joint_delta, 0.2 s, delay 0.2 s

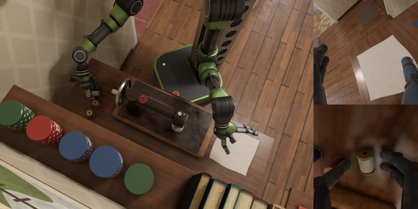R joints -24 47 33 48 -55 117, 670 151 30, -6 21 -98, -35 -92 -18, 49, tips 0 -34 146, 12 33 147, -12 33 146. L joints 75 -4 130 -4 -90 94, 97 666 178, -56 56 -61, 81 25 -52, 126, tips 0 75 145, 12 -74 147, -12 -74 147. Torso joints 574. Camera 500 719 1271, -10 -30 -95, -94 33 -1

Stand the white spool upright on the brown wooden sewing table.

R499524440523509453493t500503500i500497500m500497500 L500499501500500500500
